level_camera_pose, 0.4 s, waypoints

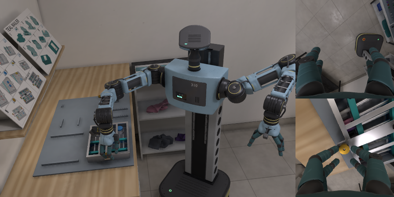R -235 911 1030, 0 100 0, 32 0 95, 26, tips 19 -21 131, 19 22 131, -19 22 131, -19 -22 131. L 469 870 984, 0 100 0, -85 0 53, 112, tips 19 66 131, 19 -66 131, -19 -66 131, -19 66 131. Base. Camera 980, -3 51 86, 100 6 0
R441728508500600500532500595026t500500500i500500500m500500500r500500500 L617717496500600500415500553112t500500500i500500500m500500500r500500500 B500500500

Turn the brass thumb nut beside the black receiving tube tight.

R442728508500600500515500599020t500502500i500495500m500495500r500505500
